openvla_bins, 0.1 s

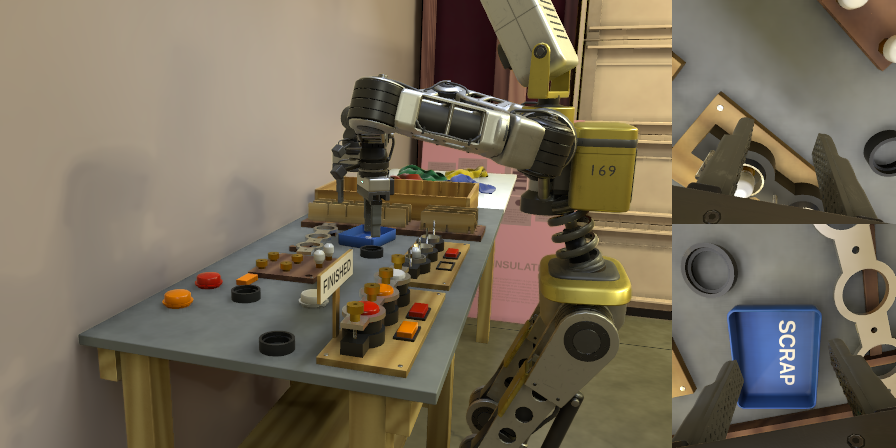R 50 -66 1593, 0 98 22, -95 -7 32, 68. L 81 11 1357, 0 98 22, -19 -22 96, 47. Base. Camera 417, 0 -97 -22

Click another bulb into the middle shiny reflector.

128 128 128 128 128 128 157 109 130 129 128 128 128 110 128 128 128
